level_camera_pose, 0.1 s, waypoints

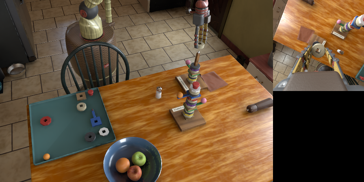R 365 790 1117, 12 99 -12, -65 -2 -76, 53. Base. Camera 1130, 1 73 68, 100 -1 0
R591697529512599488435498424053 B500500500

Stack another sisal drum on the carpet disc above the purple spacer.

R596698531513598488435499424045 B500499500
